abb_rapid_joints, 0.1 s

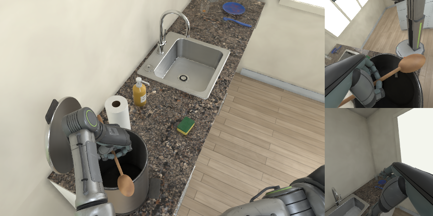R joints 24 89 105 75 -40 69, 672 -511 606, 58 55 -60, 81 -47 35, 114, tips 18 -13 147, 25 124 148, 5 125 149, -15 125 145, -33 123 122. L joints 11 89 89 113 -95 -76, 450 644 363, -3 21 -98, -15 97 21, 0, tips 21 -43 127, 23 -65 129, 8 -54 75, -12 -51 67, -26 -50 61. Torso joints 930. Camera 40 634 1164, 56 -22 -80, -32 -95 4
T_ROB_R: MoveAbsJ [24.3,89.3,105.4,75.2,-40.2,69.4], vmax, fine, tool0;
T_ROB_R: g_MoveTo 114.2;
T_ROB_R: Set_thumb [17.7,-12.7,147.0];
T_ROB_R: Set_index [25.1,124.1,148.4];
T_ROB_R: Set_middle [4.7,124.6,149.1];
T_ROB_R: Set_ring [-14.9,125.1,144.7];
T_ROB_R: Set_little [-33.4,123.0,122.4];
T_ROB_L: MoveAbsJ [11.4,88.8,89.0,113.2,-95.1,-75.6], vmax, fine, tool0;
T_ROB_L: g_MoveTo 0.0;
T_ROB_L: Set_thumb [21.3,-42.5,127.4];
T_ROB_L: Set_index [22.9,-64.6,129.4];
T_ROB_L: Set_middle [7.5,-53.9,74.9];
T_ROB_L: Set_ring [-11.8,-51.2,66.6];
T_ROB_L: Set_little [-26.2,-49.7,60.5];
Set_torso [930.5];

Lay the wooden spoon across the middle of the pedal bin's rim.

T_ROB_R: MoveAbsJ [24.2,89.4,105.5,75.2,-40.1,69.5], vmax, fine, tool0;
T_ROB_L: MoveAbsJ [10.7,87.8,89.3,112.2,-94.4,-75.8], vmax, fine, tool0;
T_ROB_L: g_MoveTo 0.6;
T_ROB_L: Set_thumb [22.6,-49.7,124.4];
T_ROB_L: Set_index [24.0,-56.5,124.1];
T_ROB_L: Set_middle [7.5,-54.0,75.0];
T_ROB_L: Set_ring [-12.0,-51.4,66.5];
T_ROB_L: Set_little [-25.7,-49.7,60.5];
